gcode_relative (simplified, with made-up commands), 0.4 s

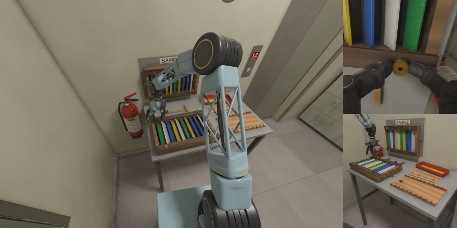R 716 186 91, 0 1 -100, -17 99 1, 22, tips 0 -23 176, 30 108 171, 0 22 178, -30 95 176. Base. Camera 21 192 796, 71 -10 -70, -15 -99 0

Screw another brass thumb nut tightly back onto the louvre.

G91 G1 X-12.3 Y14.6 Z1.8 A0.0 B0.0 C0.0 S26.5
M100 (thumb) 0.0 -3.4 -0.4
M100 (middle) 0.0 3.6 -1.3
M100 (base) 0.1 0.0 -0.1
